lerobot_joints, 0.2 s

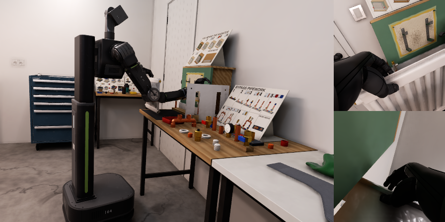R joints 31 4 -8 66 -115 -78 90, 610 -377 1036, 27 -96 -7, 2 -6 100, 17, tips 13 25 105, 20 55 106, 5 54 105, -8 34 56, -18 33 50. L joints 46 78 -48 130 66 -41 49, 475 198 1039, 13 -44 -89, -95 20 -24, 17, tips 13 -24 104, 18 -55 105, 4 -54 105, -11 -53 102, -23 -53 92. Torso joints 735. Base. Camera -430 -1477 1078, 54 83 -16, 84 -54 7
{"right_j1.pos": 31.3, "right_j2.pos": 4.3, "right_j3.pos": -7.8, "right_j4.pos": 66.0, "right_j5.pos": -114.8, "right_j6.pos": -77.6, "right_j7.pos": 90.3, "right_grip.pos": 21, "right_thumb_x.pos": 13.0, "right_thumb_y.pos": 25.2, "right_thumb_z.pos": 105.0, "right_index_x.pos": 19.6, "right_index_y.pos": 54.6, "right_index_z.pos": 105.6, "right_middle_x.pos": 5.4, "right_middle_y.pos": 54.3, "right_middle_z.pos": 105.2, "right_ring_x.pos": -8.4, "right_ring_y.pos": 33.9, "right_ring_z.pos": 55.5, "right_little_x.pos": -17.9, "right_little_y.pos": 32.7, "right_little_z.pos": 50.0, "left_j1.pos": 46.4, "left_j2.pos": 77.6, "left_j3.pos": -48.1, "left_j4.pos": 129.8, "left_j5.pos": 65.7, "left_j6.pos": -40.9, "left_j7.pos": 49.1, "left_grip.pos": 22, "left_thumb_x.pos": 12.8, "left_thumb_y.pos": -24.3, "left_thumb_z.pos": 104.4, "left_index_x.pos": 17.8, "left_index_y.pos": -54.7, "left_index_z.pos": 104.9, "left_middle_x.pos": 3.6, "left_middle_y.pos": -53.8, "left_middle_z.pos": 104.6, "left_ring_x.pos": -11.0, "left_ring_y.pos": -53.0, "left_ring_z.pos": 102.1, "left_little_x.pos": -23.4, "left_little_y.pos": -53.4, "left_little_z.pos": 92.1, "t1.pos": 734.7, "forward.pos": 0.0, "left.pos": 0.0, "turn_left.pos": 0.0}

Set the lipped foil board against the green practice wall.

{"right_j1.pos": 31.2, "right_j2.pos": 4.3, "right_j3.pos": -7.7, "right_j4.pos": 66.2, "right_j5.pos": -114.8, "right_j6.pos": -77.6, "right_j7.pos": 90.3, "right_grip.pos": 6, "right_thumb_x.pos": 13.0, "right_thumb_y.pos": 32.2, "right_thumb_z.pos": 105.0, "right_index_x.pos": 19.6, "right_index_y.pos": 48.6, "right_index_z.pos": 105.6, "right_middle_x.pos": 5.4, "right_middle_y.pos": 49.3, "right_middle_z.pos": 105.2, "right_ring_x.pos": -8.4, "right_ring_y.pos": 33.9, "right_ring_z.pos": 55.5, "right_little_x.pos": -17.7, "right_little_y.pos": 32.7, "right_little_z.pos": 50.1, "left_j1.pos": 46.5, "left_j2.pos": 77.8, "left_j3.pos": -47.9, "left_j4.pos": 130.0, "left_j5.pos": 65.6, "left_j6.pos": -40.9, "left_j7.pos": 49.4, "left_grip.pos": 3, "left_thumb_x.pos": 14.8, "left_thumb_y.pos": -48.2, "left_thumb_z.pos": 95.4, "left_index_x.pos": 16.9, "left_index_y.pos": -45.1, "left_index_z.pos": 101.9, "left_middle_x.pos": 4.1, "left_middle_y.pos": -48.0, "left_middle_z.pos": 102.0, "left_ring_x.pos": -10.7, "left_ring_y.pos": -49.8, "left_ring_z.pos": 101.0, "left_little_x.pos": -23.4, "left_little_y.pos": -50.5, "left_little_z.pos": 91.1, "t1.pos": 735.0, "forward.pos": 0.0, "left.pos": 0.1, "turn_left.pos": 0.0}
